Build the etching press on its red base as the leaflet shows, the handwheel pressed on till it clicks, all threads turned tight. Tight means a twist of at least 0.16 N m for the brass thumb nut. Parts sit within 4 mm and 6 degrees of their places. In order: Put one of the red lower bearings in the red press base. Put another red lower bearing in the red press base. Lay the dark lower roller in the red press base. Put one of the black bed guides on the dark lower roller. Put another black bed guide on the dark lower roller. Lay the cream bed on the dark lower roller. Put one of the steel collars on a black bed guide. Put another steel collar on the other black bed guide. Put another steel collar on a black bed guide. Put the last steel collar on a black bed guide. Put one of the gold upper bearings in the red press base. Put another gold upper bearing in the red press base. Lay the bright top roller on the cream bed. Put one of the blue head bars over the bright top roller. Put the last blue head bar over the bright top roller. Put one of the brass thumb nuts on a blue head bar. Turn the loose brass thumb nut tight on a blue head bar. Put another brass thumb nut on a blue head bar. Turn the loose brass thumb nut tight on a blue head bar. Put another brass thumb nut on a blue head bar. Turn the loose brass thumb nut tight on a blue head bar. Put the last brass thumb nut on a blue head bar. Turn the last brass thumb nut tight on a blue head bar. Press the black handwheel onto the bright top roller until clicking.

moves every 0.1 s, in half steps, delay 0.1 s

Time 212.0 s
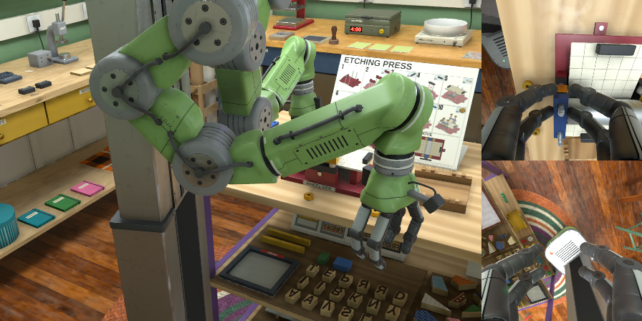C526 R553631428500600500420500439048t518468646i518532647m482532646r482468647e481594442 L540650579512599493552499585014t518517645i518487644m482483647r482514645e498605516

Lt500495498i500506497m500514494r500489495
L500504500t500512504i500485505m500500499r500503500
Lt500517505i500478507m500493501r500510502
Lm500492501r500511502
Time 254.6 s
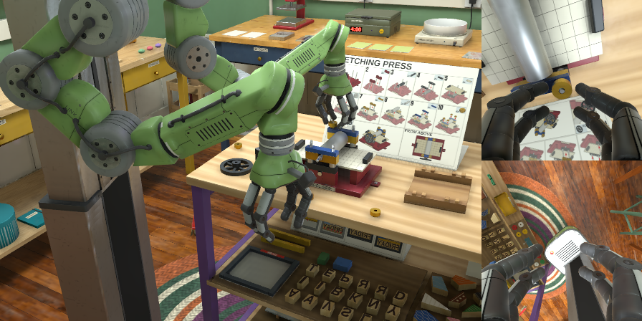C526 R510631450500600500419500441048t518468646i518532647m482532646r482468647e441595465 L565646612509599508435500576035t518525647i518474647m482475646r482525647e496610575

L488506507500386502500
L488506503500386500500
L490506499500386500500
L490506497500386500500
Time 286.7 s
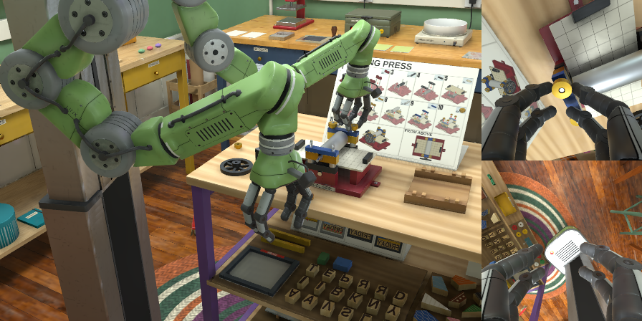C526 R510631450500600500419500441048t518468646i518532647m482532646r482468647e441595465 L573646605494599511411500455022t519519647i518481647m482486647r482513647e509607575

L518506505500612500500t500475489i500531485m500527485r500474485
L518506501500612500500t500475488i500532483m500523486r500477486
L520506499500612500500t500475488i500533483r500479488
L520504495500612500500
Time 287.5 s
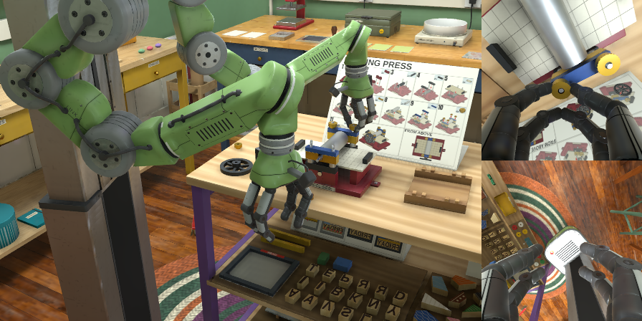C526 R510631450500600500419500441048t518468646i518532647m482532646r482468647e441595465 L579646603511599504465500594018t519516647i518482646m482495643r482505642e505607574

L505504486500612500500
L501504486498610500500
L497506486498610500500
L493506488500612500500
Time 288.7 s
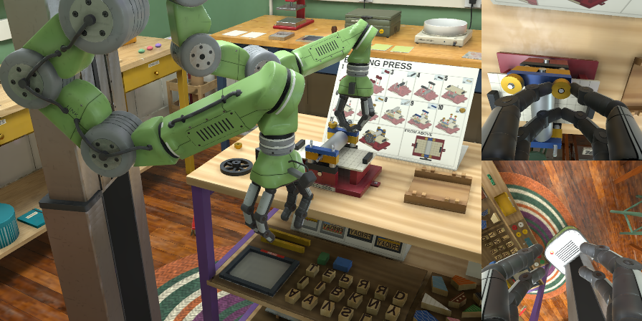C526 R510631450500600500419500441048t518468646i518532647m482532646r482468647e441595465 L573646597494599489588500453018t519516647i518482646m482495643r482505642e508595576

L493506517500612500500
L495506518500612500500
L499504518500604500500
L503504512500564502500
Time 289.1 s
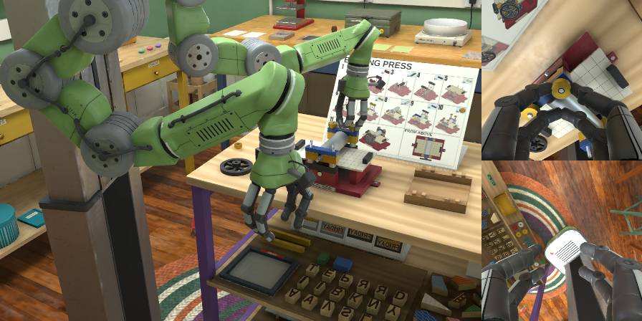C526 R510631450500600500419500441048t518468646i518532647m482532646r482468647e441595465 L571646600488599498514499401018t519516647i518482646m482495643r482505642e508590576

L505504508502524502500
hold
Le483472491
L502504504500498500500
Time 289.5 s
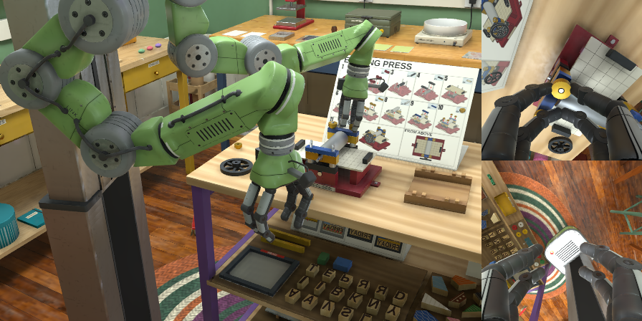C526 R510631450500600500419500441048t518468646i518532647m482532646r482468647e441595465 L571646601488599501494500400018t519516647i518482646m482495643r482505642e509588575

hold
hold
L504504504500496500500t500482492i499526488m500516491r500484491
L504504504500492500500t500494498i500509497m500506498r500494498
L504506502500480500500t500501500i500499500m500499500r500501500
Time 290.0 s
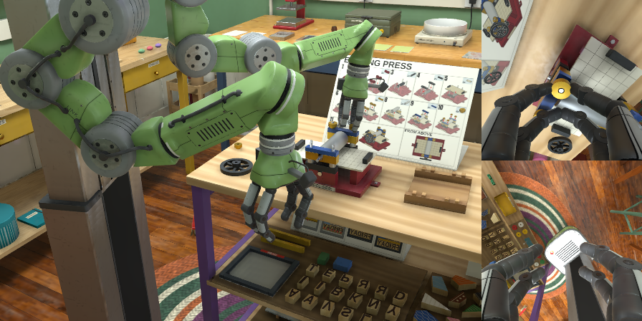C526 R510631450500600500419500441048t518468646i518532647m482532646r482468647e441595465 L571646601488599501494500400018t519516647i518482646m482495643r482505642e508587575

L504506498500462500500t500501500m500499500r500501500
L506506494500432500500t500501500i500498500m500499500r500501500
L509506491500404500500t500501500i500498500m500498500r500502500
L513504491500390500500t500504500i500494500m500492501r500508501
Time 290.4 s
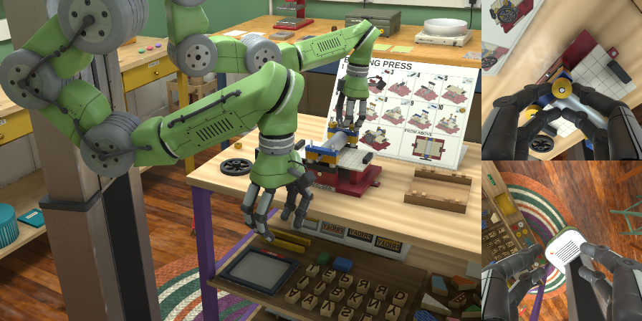C526 R510631450500600500419500441048t518468646i518532647m482532646r482468647e441595465 L570646600488599497524500403023t519519647i518480647m482493643r482507643e509588576

L515504491500388500500t500508499i500492500m500486502r500514502
L516506493500388500500t500506499i500495500m500486503r500514503e482516495
L516506495500388500500t500503499i500499500m500490502r500510502e479514493
L516506499500388500500t500499500m500494501r500506501
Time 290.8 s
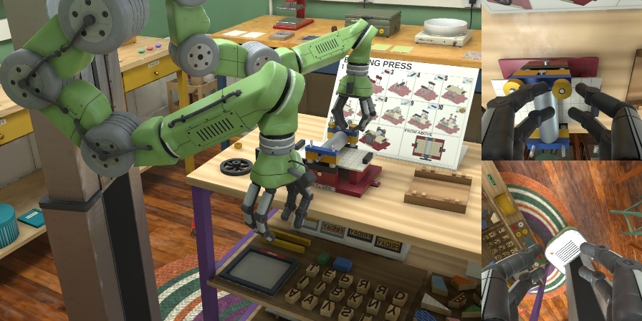C526 R510631450500600500419500441048t518468646i518532647m482532646r482468647e441595465 L573646598494599489588500452037t519526647i518473647m482481645r482519645e508592576

L518506503500388502500t500499500
L520504505500388500500
L519506507500388500500m500499500
L517506509500388500500
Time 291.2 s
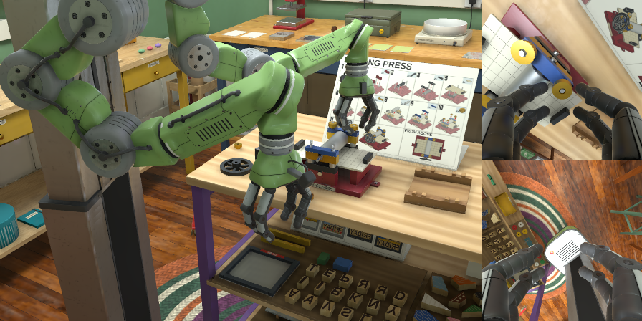C526 R510631450500600500419500441048t518468646i518532647m482532646r482468647e441595465 L576646597504599489594500534036t519526647i518474647m482475646r482525646e506598576

L515504513500388500500
L511506515500388500500
L509506515500388500500
L505504518500388500500
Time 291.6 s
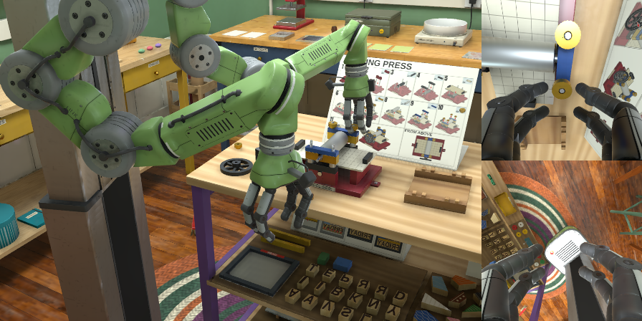C526 R510631450500600500419500441048t518468646i518532647m482532646r482468647e441595465 L579646600511599496537500593036t519525646i518474647m482475646r482525646e505603575

L501504518500388500500
L499506516500388500500
L497506514500388500500
L495506514500388500500
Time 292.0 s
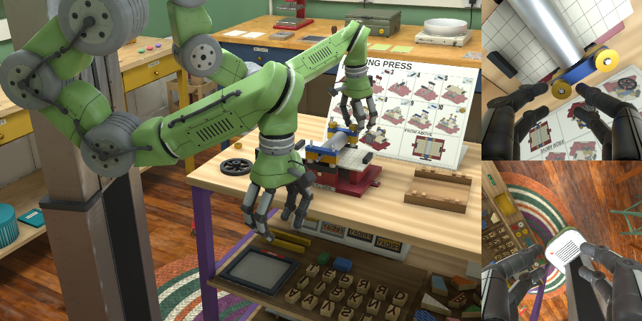C526 R510631450500600500419500441048t518468646i518532647m482532646r482468647e441595465 L579646603511599505456500590036t519525646i518474647m482475646r482525646e505605574

L493506511500388502500
L491504509500388502500
L488506505500388500500
L490506503500388500500
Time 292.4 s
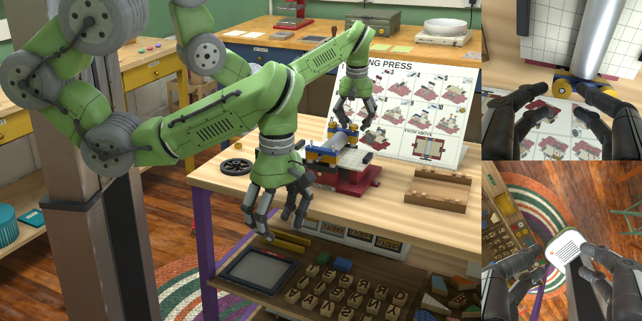C526 R510631450500600500419500441048t518468646i518532647m482532646r482468647e441595465 L576646605503599512404500526035t519525646i518474647m482475646r482525646e507606574

L490506499500388500500
L492506497500388500500
L494508494500396500500
L498506498500436500500
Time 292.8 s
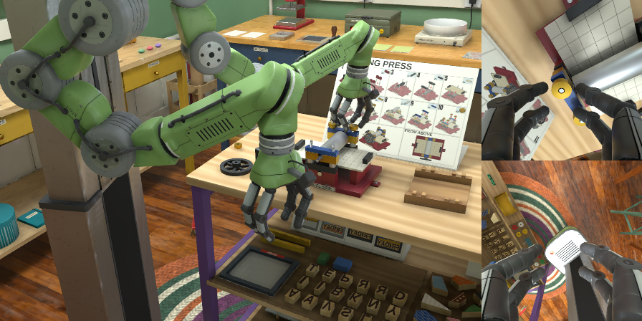C526 R510631450500600500419500441048t518468646i518532647m482532646r482468647e441595465 L572646605494599510416500445035t519525646i518474647m482475646r482525646e509606575

L502506500500478502500
hold
L506508502500500500500
hold
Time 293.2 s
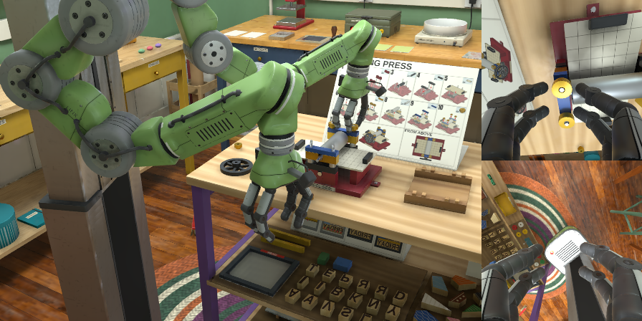C526 R510631450500600500419500441048t518468646i518532647m482532646r482468647e441595465 L571646604490599508435500424035t519525646i518474647m482475646r482525646e510606575

hold
L504508504500504500500t500497500i500503500m500502500r500498500
L504508504500508500500t500492500i500509500m500508500r500493500
L506508506498518500500t500488500i500512500m500512500r500489500
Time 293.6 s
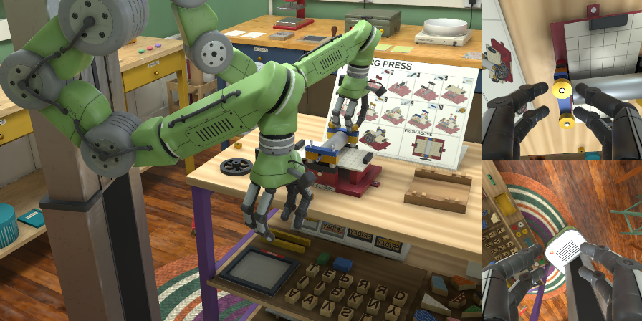C526 R510631450500600500419500441048t518468646i518532647m482532646r482468647e441595465 L572646604491599508435500424034t519525646i518475647m482475646r482525646e510606575

L508506505498536502500t500489500i500511500m500511500r500489501
L511506507500568502500t500495498i500508497m500507497r500493498
L515508509500596500500t500487493i500521490m500516492r500485492
L519508509500608500500t500480489i500532482m500524486r500476485e477500490
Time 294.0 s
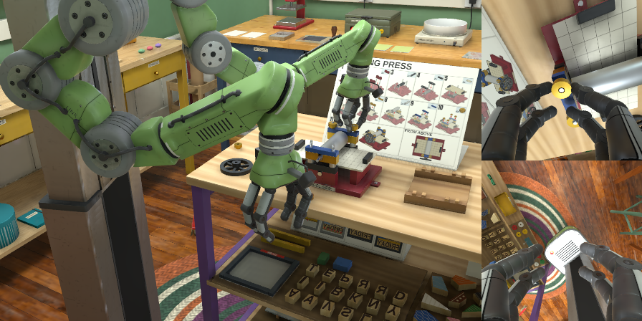C526 R510631450500600500419500441048t518468646i518532647m482532646r482468647e441595465 L572646605493599510415499447020t519517648i518481648m482487646r482513646e509606575

L520506505500612500500t500479490r500480488
L518504501500612500500t500477489i500533483m500518490r500482490
L518504497500612500500m500518491r500482491
L518504495498612500500
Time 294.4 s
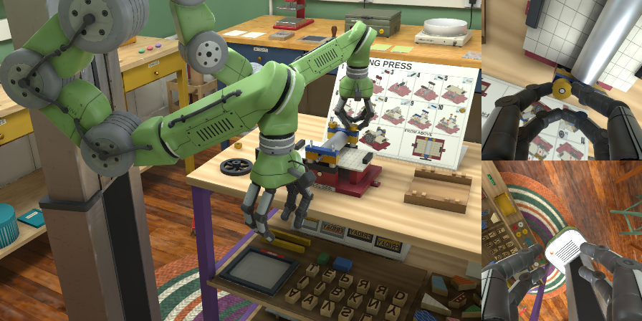C526 R510631450500600500419500441048t518468646i518532647m482532646r482468647e441595465 L576646605503599512403499526018t519517646i518483646m482495641r482506641e507606574

L516504493498612500500
L511504489500612500500
L509504487500612500500
L507504487498612500500
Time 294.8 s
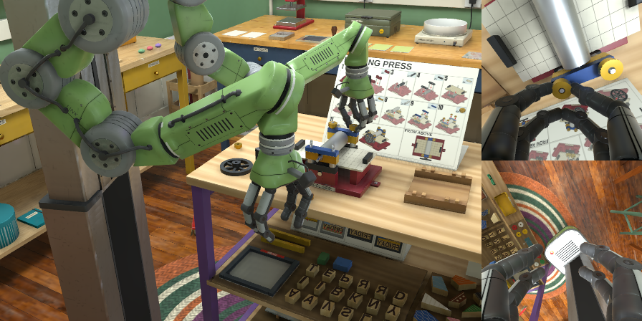C526 R510631450500600500419500441048t518468646i518532647m482532646r482468647e441595465 L579646603510599506455500589018t519517646i518483646m482495642r482506642e505605574

L503504488498612500500
L499504488500612500500
L497504488500612500500
L495504490500612500500
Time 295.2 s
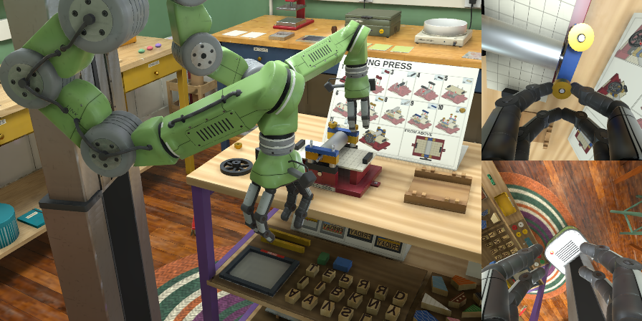C526 R510631450500600500419500441048t518468646i518532647m482532646r482468647e441595465 L579646600511599496537500593018t519517646i518483646m482495642r482506642e505603575

L491504493500612500500
L490504495500612500500
L490504497500612502500
L488504501500612502500
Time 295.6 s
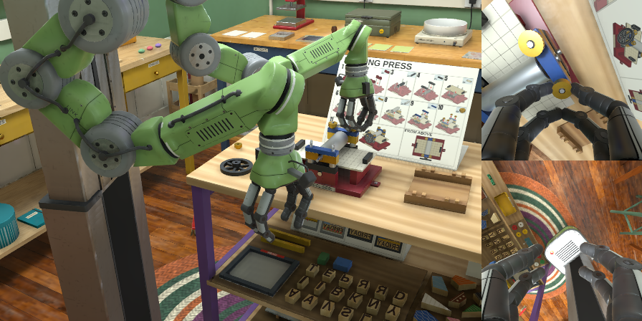C526 R510631450500600500419500441048t518468646i518532647m482532646r482468647e441595465 L577646597506599490590499544018t519517646i518483646m482495642r482506642e506599576

L488504505500612500500
L488504507500612500500
L491504511500612502500
L493504513500612502500
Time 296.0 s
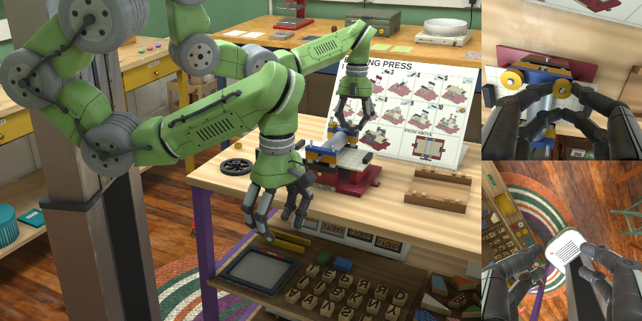C526 R510631450500600500419500441048t518468646i518532647m482532646r482468647e441595465 L573646597495599490588500453018t519517646i518483646m482495642r482506642e507593576

L495504514500612500500
L497504516500614500500
L501504518500606500500
L503504512500566500500
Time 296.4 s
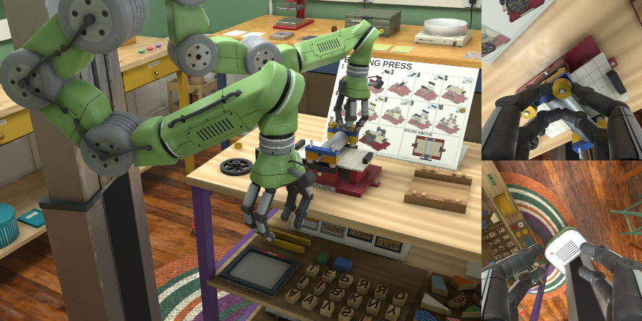C526 R510631450500600500419500441048t518468646i518532647m482532646r482468647e441595465 L571646600489599496534500406018t519517646i518483646m482495642r482506642e508588575

Le489482491
hold
hold
L504504502500498500500t499482493i501525489m500514493r500486493
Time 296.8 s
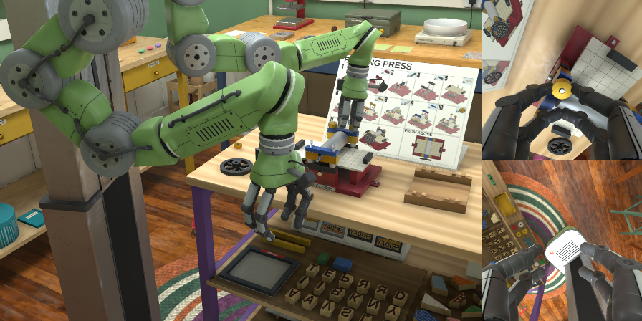C526 R510631450500600500419500441048t518468646i518532647m482532646r482468647e441595465 L571646601488599501494500400018t519517646i518483646m482495642r482506642e508586575

L504504502500494500500t500494498i500509497m500505498r500495498
L504504500500480500500t500501500i500499500m500499500r500501500
L504504498500464500500t500501500m500499500r500501500
L506506494500432500500t500501500i500499500m500499500r500501500
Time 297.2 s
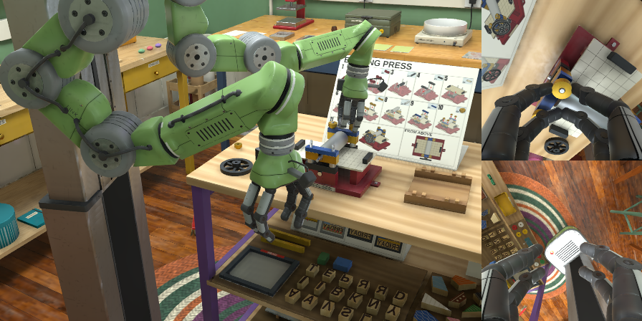C526 R510631450500600500419500441048t518468646i518532647m482532646r482468647e441595465 L571646601488599500501500400020t519518646i518482647m482494642r482507643e508586575

L509506489500404500500t500502500i500498500m500498500r500502500
L511506489500392500500t500505500i500495500m500492501r500508501
L513506491498388500500t500507499i500493499m500486502r500513502
L516506493498388500500t500505500i500495500m500486503r500513503
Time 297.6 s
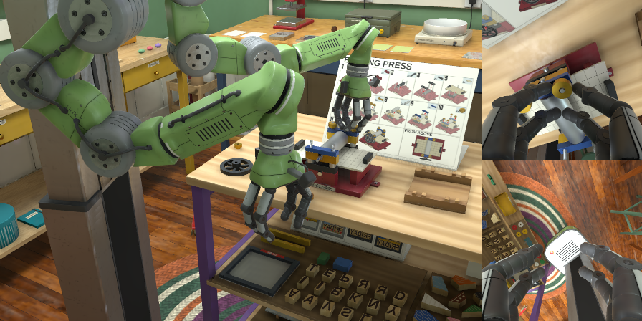C526 R510631450500600500419500441048t518468646i518532647m482532646r482468647e441595465 L571646599491599493561500421027t519522647i518479647m482491643r482510643e508590576

L518504497500388502500t500501500i500498500m500489503r500510503
L520504499500388502500
L520506501500388500500r500503501
L518506505500388500500m500498500
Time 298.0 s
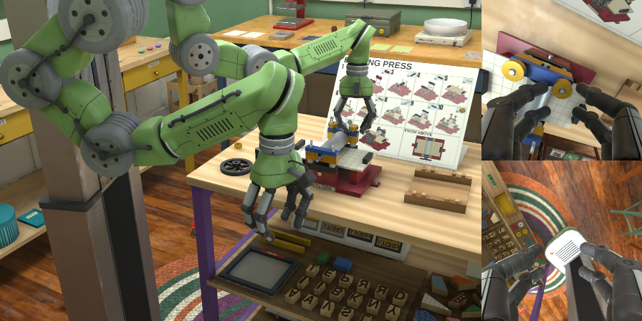C526 R510631450500600500419500441048t518468646i518532647m482532646r482468647e441595465 L575646597499599488600501493035t519526646i518474647m482476646r482524646e507595576

L517506509500388500500r500501500
L517506511500388500500m500499500
L515506513500388500500
L511504515500388500500
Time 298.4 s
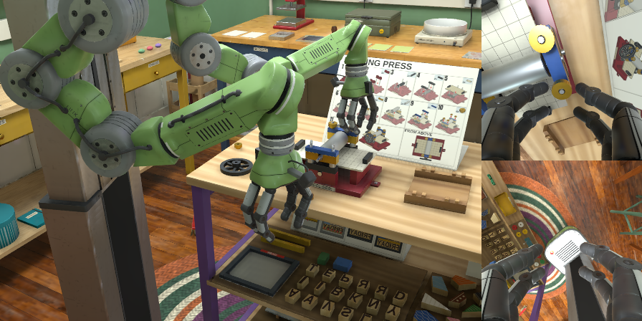C526 R510631450500600500419500441048t518468646i518532647m482532646r482468647e441595465 L578646598508599491572500570035t519525647i518474647m482475646r482525647e506601576

L509504515500388500500
L505506516500388500500
L503506518500388500500
L499506518500388502500
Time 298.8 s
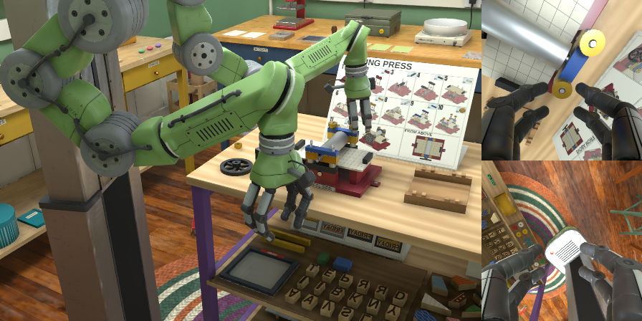C526 R510631450500600500419500441048t518468646i518532647m482532646r482468647e441595465 L579646601512599499507500600035t519525647i518474647m482475646r482525647e505605575

L497506514500388502500
L495506512500388500500
L491506511500388500500
L491504509500388500500
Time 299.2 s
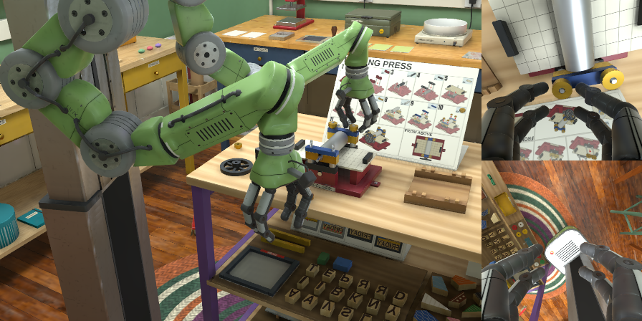C526 R510631450500600500419500441048t518468646i518532647m482532646r482468647e441595465 L578646604508599508430500571035t519525647i518474647m482475646r482525647e506606574

L488506505500388502500
L488506503500388502500
L490506499500388500500
L492506497500388500500
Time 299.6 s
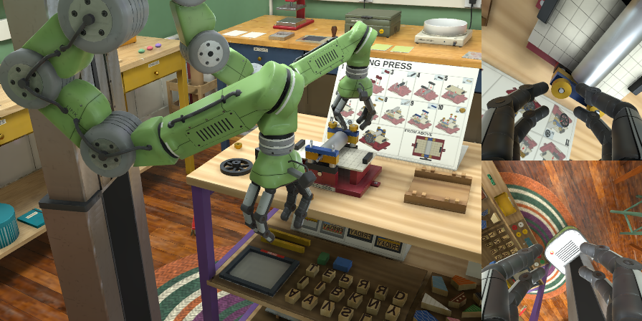C526 R510631450500600500419500441048t518468646i518532647m482532646r482468647e441595465 L574646605498599512401500485035t519525647i518474647m482475646r482525647e508606574

L494506494500396502500
L500506498500436502500
L502508500500478500500
hold
